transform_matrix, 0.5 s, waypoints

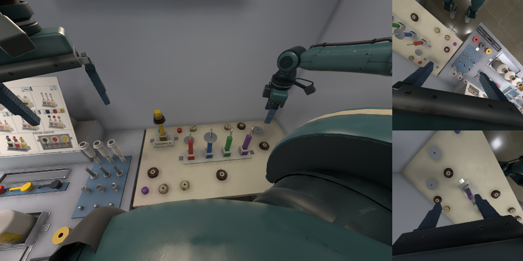R 326 -521 244, -2 -2 -100, -63 78 0, 79. L 414 49 448, 0 0 -100, 0 100 0, 110. Base. Head -31 47. Camera 97 -41 622, 58 -35 -73, -52 -85 0
right matrix: -0.777 -0.630 -0.020 0.326 -0.630 0.777 -0.016 -0.521 0.025 0.000 -1.000 0.244; gripper: 0.079
left matrix: -1.000 0.000 0.000 0.414 0.000 1.000 -0.001 0.049 0.000 -0.001 -1.000 0.448; gripper: 0.110
base: 0.000 0.000 0.000
head: -0.547 0.822

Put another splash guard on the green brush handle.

right matrix: -0.850 -0.483 -0.210 0.274 -0.469 0.876 -0.115 -0.657 0.240 0.001 -0.971 0.129
left matrix: -1.000 0.000 0.000 0.414 0.000 1.000 0.000 0.049 0.000 0.000 -1.000 0.448
